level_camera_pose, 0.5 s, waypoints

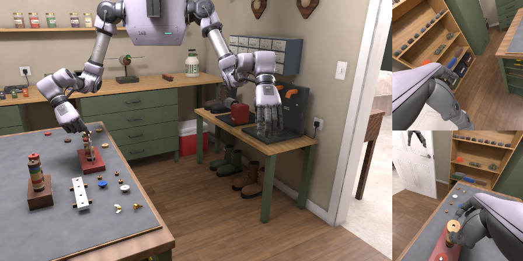R -443 419 1070, 36 90 23, 47 4 -88, 14, tips 15 26 124, 22 65 125, 5 45 63, -12 43 56, -28 41 51. L 212 330 895, 0 100 0, 5 0 100, 96, tips 15 12 123, 26 -105 124, 5 -106 125, -16 -106 122, -40 -102 103. Base. Camera 584, 0 36 93, 100 0 0
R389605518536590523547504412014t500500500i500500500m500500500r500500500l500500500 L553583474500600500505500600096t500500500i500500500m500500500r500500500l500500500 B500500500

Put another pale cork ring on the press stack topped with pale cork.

R389618518535591524547505412000t501503499i500497499
